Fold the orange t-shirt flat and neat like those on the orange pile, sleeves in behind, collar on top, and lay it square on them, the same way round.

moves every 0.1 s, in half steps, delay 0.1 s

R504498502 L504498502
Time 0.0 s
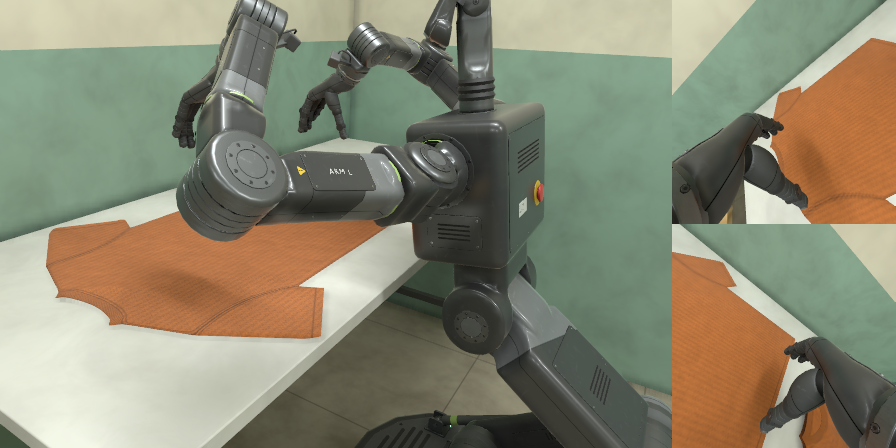C522 R495560550500600500417500556096t515488623i521606624m504606625r487607622l472604602e563524599 L454550465500600500583500444096t515512623i521394624m504394625r487393622l472396602e475542384

R504500502
hold
Re503492499 L502498501e505492494
Re505486498 Le510486489
R503498499e505484498 L504500500e513480487
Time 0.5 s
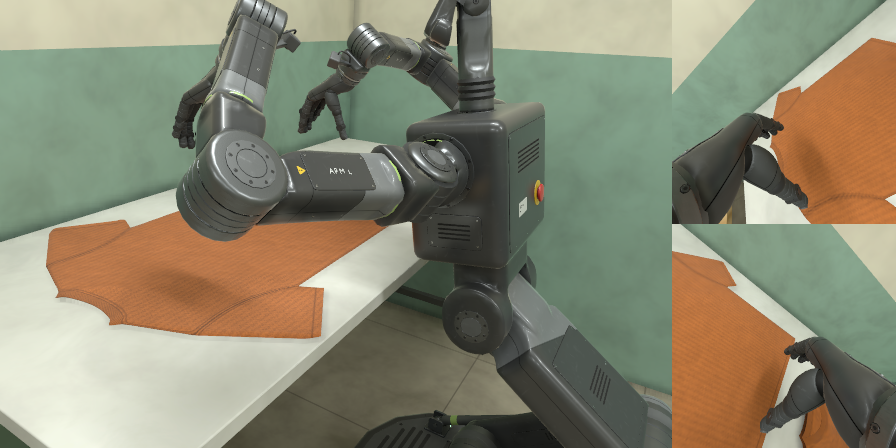C522 R495560550500600500417500556096t515488623i521606624m504606625r487607622l472604602e564522599 L453550465500600500583500445096t515512623i521394624m504394625r487393622l472396602e475540383

Re504486500 L504502500e513480487
R502500501e505480498 Le513476487
Re507480499 Le514474485
Re507478499 Le516470486
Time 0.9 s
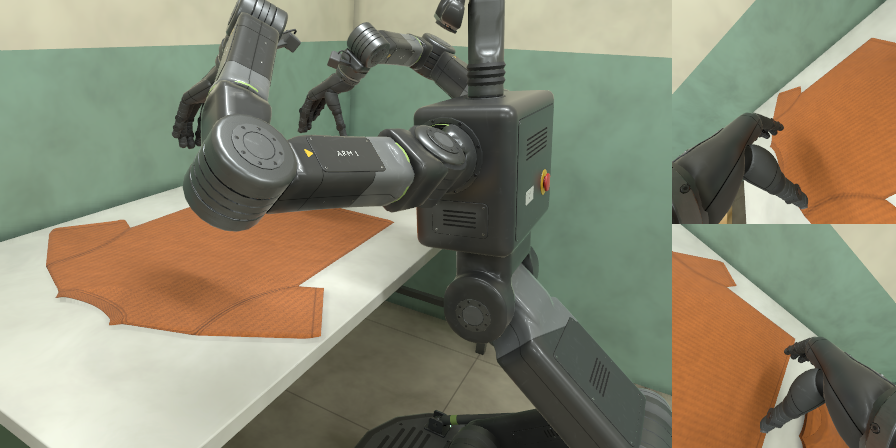C522 R495560550500600500417500555096t515488623i521606624m504606625r487607622l472604602e565518599 L454550465500600500583500444096t515512623i521394624m504394625r487393622l472396602e478535380

Re508476497 Le516466486
Re505478498 Le515470487
Re504482497 Le511474487
Re504480497 Le512472488
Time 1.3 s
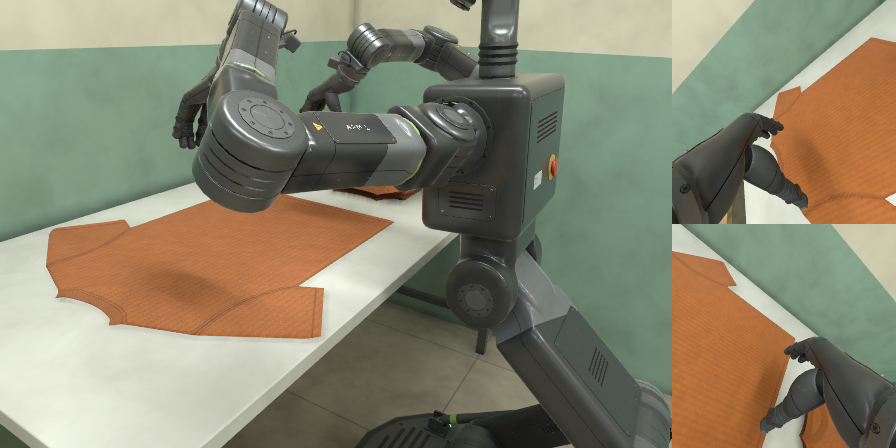C522 R496560550500600500417500556096t515488623i521606624m504606625r487607622l472604602e566514598 L454550465500600500583500444096t515512623i521394624m504394625r487393622l472396602e481530378

Re504478497 Le510472489
Re504478497 Le512470490
Re503480499 Le509470491
R504498502e503480499 L502496501e511468492
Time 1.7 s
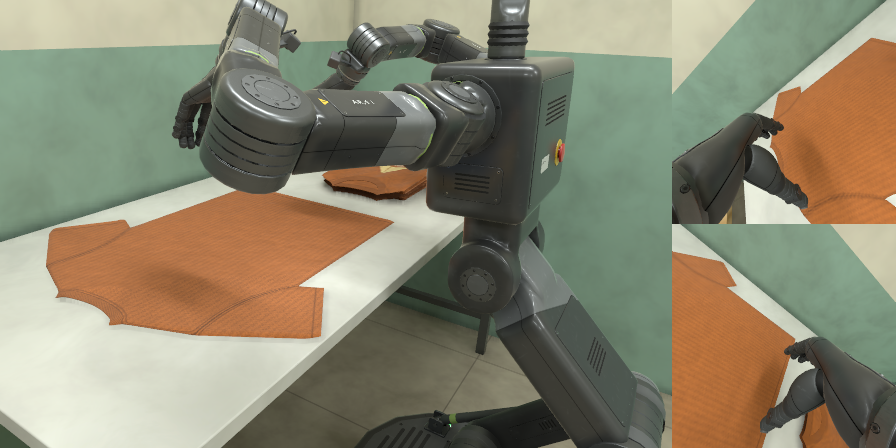C522 R495560550500600500417500556096t515488623i521606624m504606625r487607622l472604602e567510598 L454550465501600500583500444096t515512623i521394624m504394625r487393622l472396602e483524376

Re501478498 Le511466492
Re501478498 Le509466491
Re499480497 L504496502e507472495
R502498501 Le504482496
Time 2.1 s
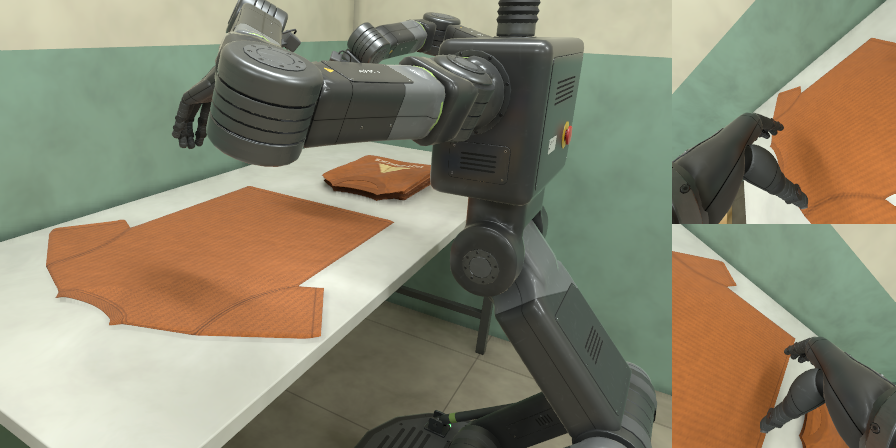C522 R496560550500600500417500556096t515488623i521606624m504606625r487607622l472604602e567505597 L454550465500600500583500445096t515512623i521394624m504394625r487393622l472396602e485517374

hold
Re500496500 Le503492499
hold
hold
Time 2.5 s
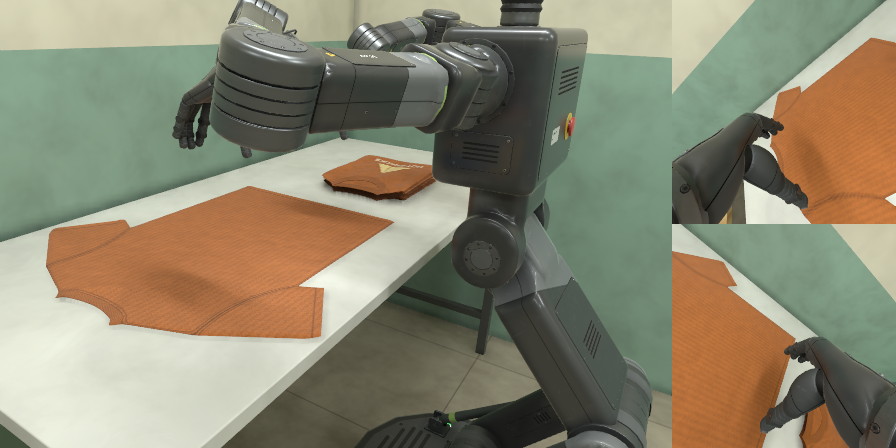C522 R496560550500600500417500556096t515488623i521606624m504606625r487607622l472604602e567503597 L454550465500600500583500445096t515512623i521394624m504394625r487393622l472396602e486514374

hold
hold
hold
B495499500
B485496500
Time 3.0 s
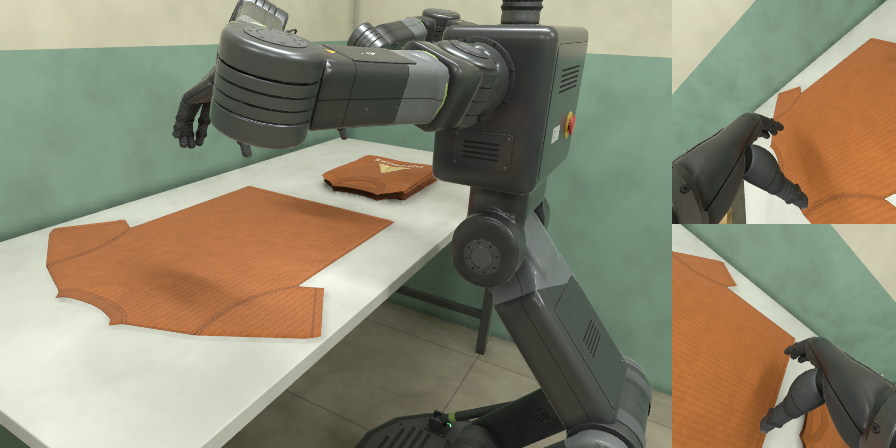C522 R496560550500600500417500556096t515488623i521606624m504606625r487607622l472604602e567504597 L454550465500600500583500444096t515512623i521394624m504394625r487393622l472396602e486514374

B472491500
B460487500
B450485500
B443483500
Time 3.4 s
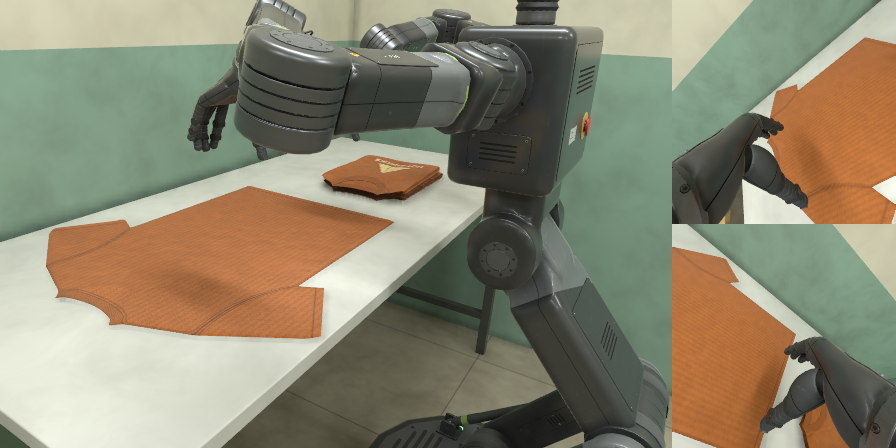C522 R505560547501600500417501556096t515488623i521606624m504606625r487607622l472604602e578503594 L463550462501600500583499445096t515512623i521394624m504394625r487393622l472396602e496514371

B442483500
B444483500
B449485500
L496500503 B457487500
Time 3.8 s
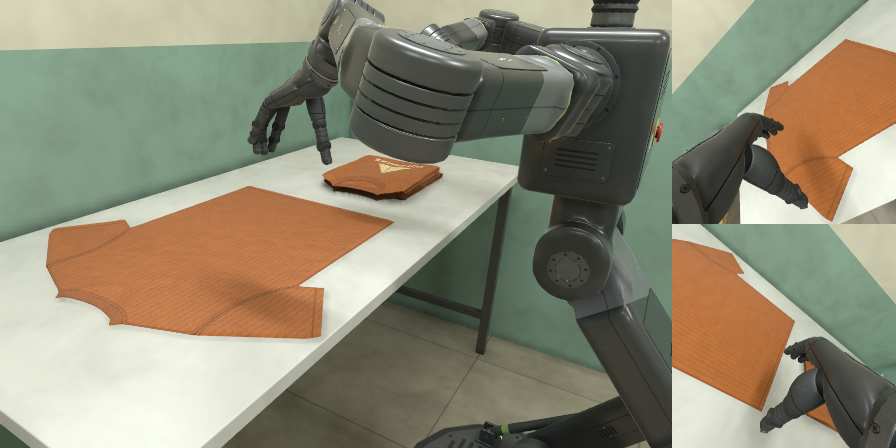C522 R531560539500600500417500556096t515488623i521606624m504606625r487607622l472604602e602504586 L490550454500600500583500444096t515512623i521394624m504394625r487393622l472396602e521514363

B468490500
B480494500
hold
hold
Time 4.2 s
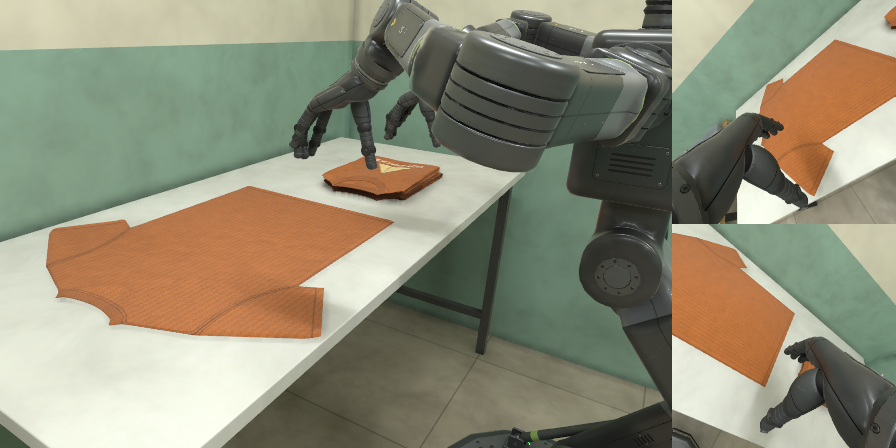C522 R547560534500600500417500556096t515488623i521606624m504606625r487607622l472604602e617504582 L505549450500600500583500445096t515512623i521394624m504394625r487393622l472396602e535514359

hold
hold
hold
hold
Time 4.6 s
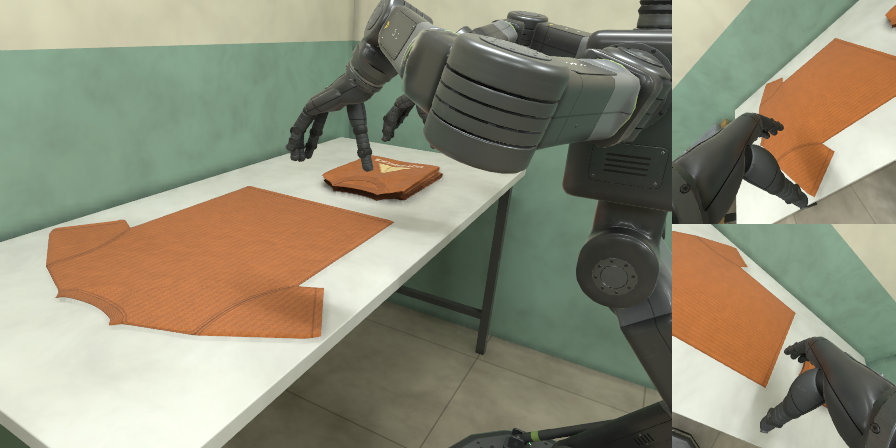C522 R544560535501600500417501556096t515488623i521606624m504606625r487607622l472604602e617504582 L503550450501600500583499445096t515512623i521394624m504394625r487393622l472396602e535514359

hold
hold
hold
R496510507t500501500i500499500r500498500l500499501 L496512498t500499500i500501500r500502500l500501501
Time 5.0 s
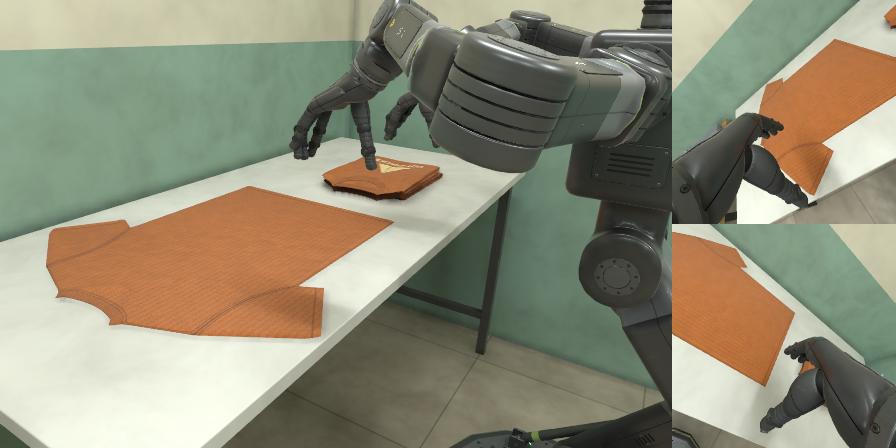C522 R546560535500600500417500556096t515488623i521606624m504606625r487607622l472604602e617503582 L504550450500600500583500444096t515512623i521394624m504394625r487393622l472396602e536514359

R496522512t500507502i500496501m500498500r500496500l500497502 L496528494t500493502i500504501m500502500r500505500l500503502
R495532515t500502501i500499501r500498500l500499501 L494538490t500498501i500501501r500502500l500501501
R491536518t500508502i500495501r500495500l500496502 L493542487t500492502i500505501r500505500l500504502
R490544520t500518503i500490503m500496501r500496500 L491550487t500482503i500510503m500504501r500504500
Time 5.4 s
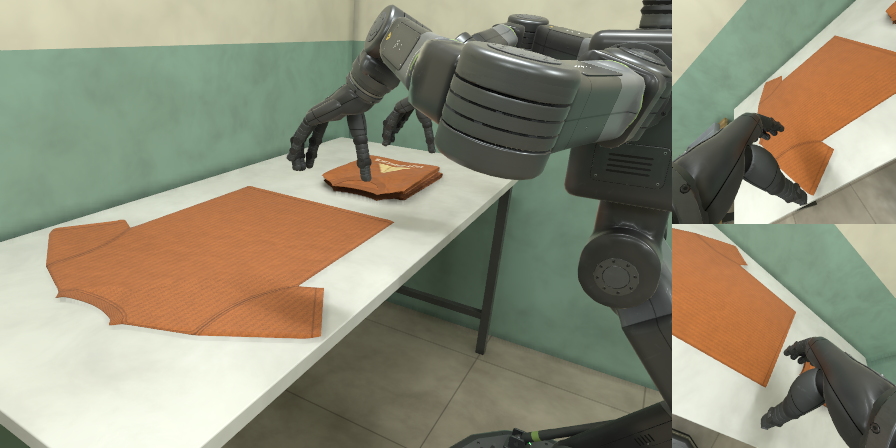C522 R544565537500600500417500556096t515492624i521604625m504605625r488604622l472602604e617507583 L502556448500600500583500444096t515508624i521396625m504395625r488397622l472398604e538516357

R488546521t500504500i500496500m500495500r500496500l500497501 L489556486t500496500i500504500m500505500r500505500l500503501
R487550522i500502499r500495500l500498501 L488560483i500498499r500505500l500502501
R488552525t500496498i500502498m500495499r500495500l500497501 L487562482t500504498i500498498m500506499r500505500l500503501
R488554525t500503499i500497498m500495500r500495500 L487566482t500497499i500503498r500505500
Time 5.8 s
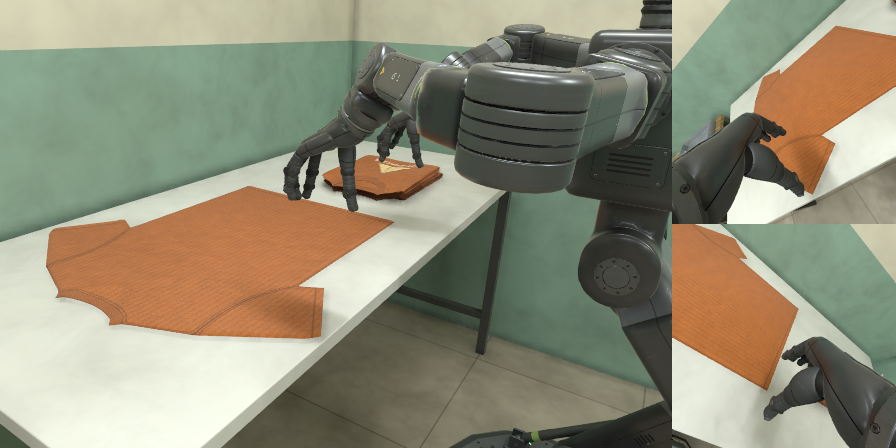C522 R541574541500600500417500556083t515499626i521595627m504600625r488599622l473596607e617512583 L500567445500600500583500445083t515501626i521405627m504400625r488402622l473404607e540518355

R487556527t500507499m500493500r500495500l500496502 L487566482t500493499m500507500r500505500l500504502
R485558526t500502499r500495500l499498501 L487568482t500498500r500505500l499502501
R486556524t500504500i500495499m500493500r500495500l499496501 L487568482t500496500i500505499m500508501r500505500l499504501
R486554524t500503500i500496500r500495500 L487566482i500504500m500505500r500505500
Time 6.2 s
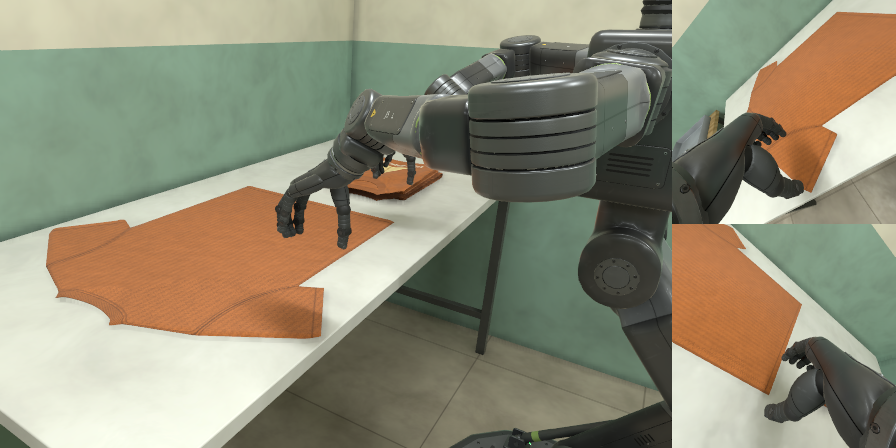C522 R538588546501600500417501556074t515503624i521591625m504593625r488591622l472590609e616520583 L496584440500600500583500444074t515497625i521409625m504407625r488409622l472410609e541520353

R486554524t500505500i500493500m500493500r500495500l500496500 L487564482t500495500i500507500m500507500r500505500l500504500
R487552522r500495500l500496500 L488560483t500492500m500505500r500505500l500504500
R488546521t500506500i500496500m500493500r500495500 L490558484t500491500i500504500m500505500r500505500
R490542520t500504500i500495500r500495500l500496500 L489552486t500492500i500505500m500505500r500505500l500504500
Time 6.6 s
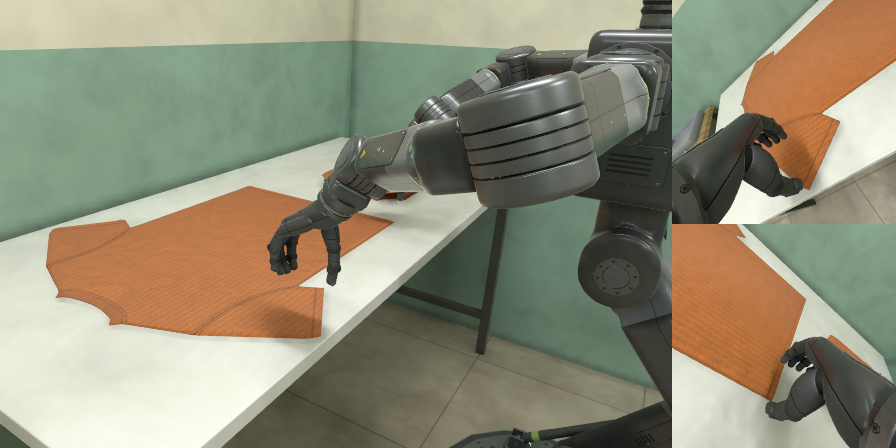C522 R534598551501600500417500556063t515507624i521585625m504586625r488586622l472585609e616525583 L493596437501600500583500444063t515492625i521415625m504414625r488414622l472415609e541521354

R491538518t500504500m500495500r500495500l500496500 L491546487t500498500m500505500r500505500l500504500
R492532516t500504500i500495500m500495500r500495500 L492538489t500498500i500505500m500505500r500505500
R494528513t500504500i500495500m500495500r500495500l500498500 L493532492t500497500i500505500m500505500r500504500l500502500
R498516508t500504500 L497518496t500492499m500502500r500503500
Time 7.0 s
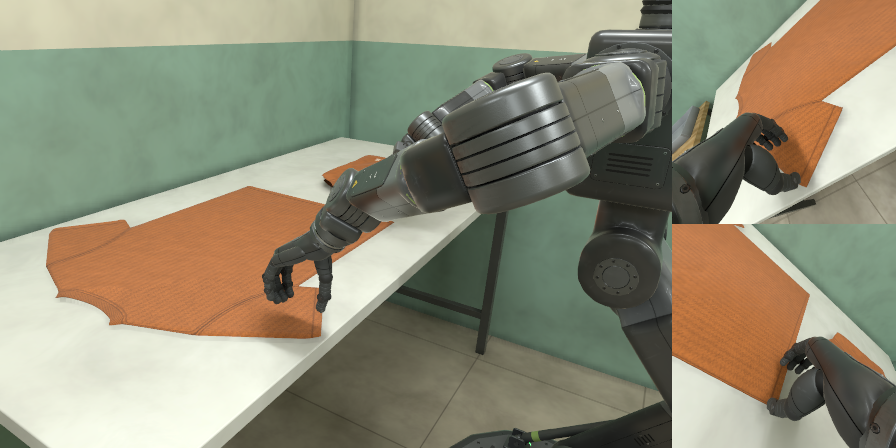C522 R532607554501600500417500556053t515512624i521580626m504580625r488580622l472580610e615530582 L491607434500600500583500444051t515486625i521420626m504420625r488420622l472420610e539522356

Rt500502500i500498500m500499500 Lt500499500i500502500m500502500
Rt500511498i500494499m500497499 L503496499t500493499i500505500m500503500
Rt500501500i501500500m500499500 Lt500502500i501500500m500501500
Rt500506500i500497500m500498500 L502496501
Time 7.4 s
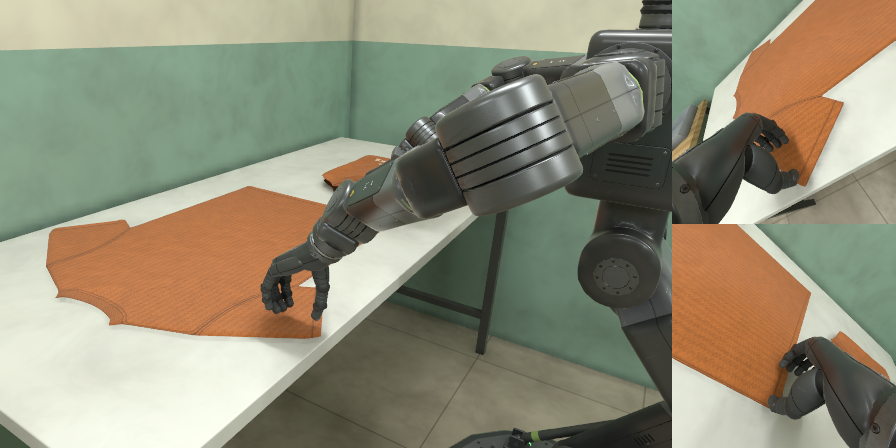C522 R531609555500600500417500556044t515517624i521575625m504577625r488577622l472579610e615531581 L490609433500600500583500444042t515481625i521424626m504423625r488423622l472421610e538523356

Rt500497501i500503501m500501501 Li500498500
R502496501t500498500i500502500m500501500 L501496503
Ri500502500 L503494504
hold
